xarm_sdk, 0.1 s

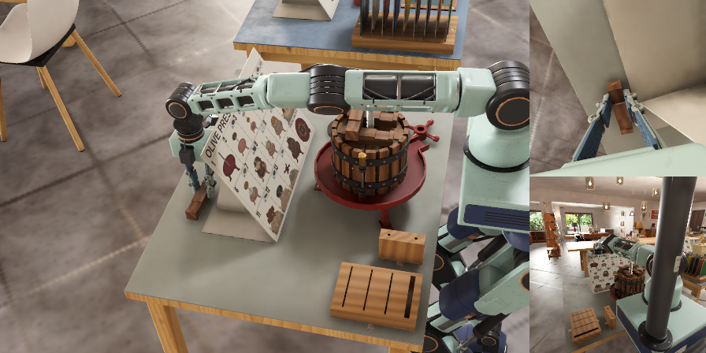R 728 44 33, 0 0 -100, -100 8 0, 27. Base. Camera 136 1194 1274, 25 -68 -69, -96 -26 -9
arm.set_servo_cartesian([727.9, 43.6, 32.7, 179.9, -0.1, -94.4])
arm.set_gripper_position(168)
base.move(0.0, 0.0, 0.0)

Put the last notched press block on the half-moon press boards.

arm.set_servo_cartesian([728.2, 43.6, 66.6, 180.0, -0.1, -94.3])
arm.set_gripper_position(3)
base.move(0.1, 0.0, 0.0)
